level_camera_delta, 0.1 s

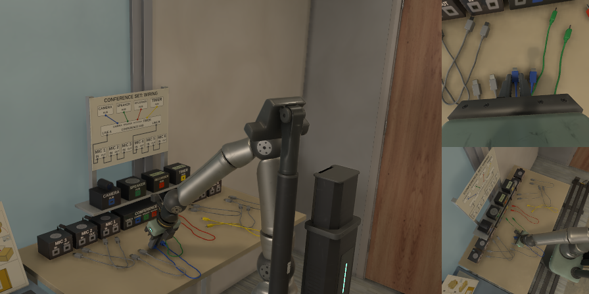R -199 787 1471, -36 87 35, 69 0 72, 14. Base. Camera 806, 1 28 96, 100 -4 0

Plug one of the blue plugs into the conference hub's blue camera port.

R500499501500500500486 B500500500
